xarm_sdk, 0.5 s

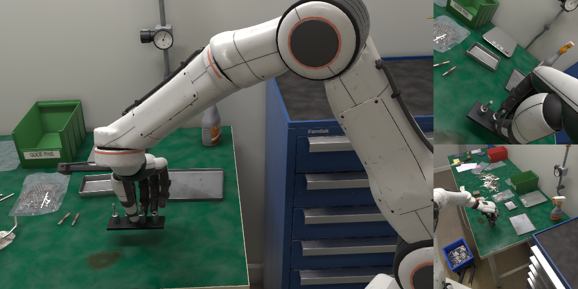R 680 91 75, 3 -3 -100, 70 -71 5, 1, tips 23 55 176, 29 76 178, 5 79 177, -18 78 173, -40 75 155. Camera -73 575 713, 62 -62 -47, -72 -69 -4
arm.set_servo_cartesian([679.8, 90.7, 75.4, 177.4, 0.0, 44.4])
arm.set_gripper_position(4)
arm.move_thumb(23.2, 55.4, 176.1)
arm.move_index(29.3, 75.8, 178.3)
arm.move_middle(5.4, 78.8, 177.0)
arm.move_ring(-18.1, 77.8, 172.8)
arm.move_little(-39.6, 75.0, 155.2)

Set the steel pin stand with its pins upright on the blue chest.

arm.set_servo_cartesian([680.3, 91.0, 102.6, 177.5, 0.1, 44.4])
arm.set_gripper_position(0)
arm.move_thumb(23.8, 73.3, 169.9)
arm.move_index(28.7, 64.3, 174.0)
arm.move_middle(5.6, 76.1, 176.0)
arm.move_ring(-17.8, 75.1, 171.8)
arm.move_little(-39.5, 74.6, 155.1)
